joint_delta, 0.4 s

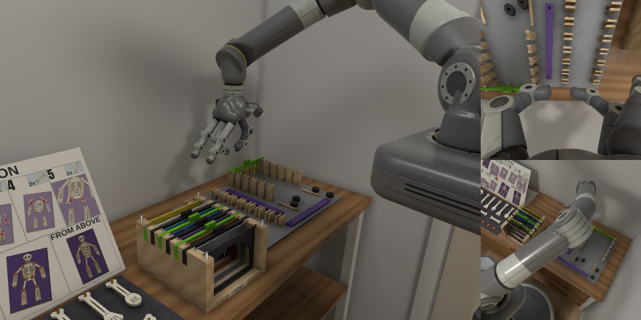R joints 26 58 44 85 -63 66 -86, 688 23 176, -1 0 -100, -15 99 0, 31, tips 0 -28 158, 30 125 157, 0 26 160, -30 125 156. Torso joints 884. Base. Camera -159 740 559, 70 -62 -35, -65 -76 4

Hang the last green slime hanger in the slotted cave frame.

R515563469328509578321499t500500500i500500500m500500500r500501499 B500500500
